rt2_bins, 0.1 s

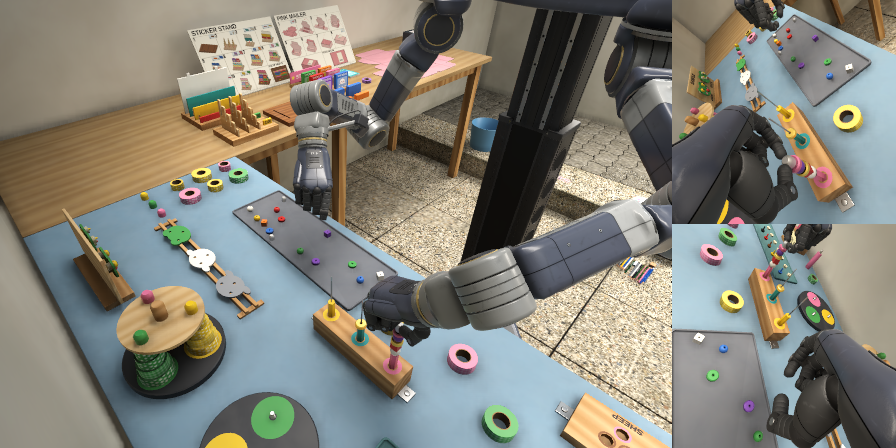R 472 -162 943, 2 2 -100, 62 78 3, 10, tips 17 29 106, 18 66 108, 7 43 74, -10 40 66, -22 39 59. L 585 143 942, 0 -2 -100, 5 100 -2, 1, tips 17 -35 106, 19 -57 108, 7 -45 62, -10 -42 56, -22 -41 51. Base. Camera 907 356 1444, -53 -58 -62, -74 67 0

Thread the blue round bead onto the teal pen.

0 128 128 128 128 128 128 227 128 128 128 128 128 128 128 128 128 128 128 128 128 128 128 128 128 128 128 128 128 255 128 128 128 128 128 128 128 128 128 128 128 128 128 128 128 128 128 128
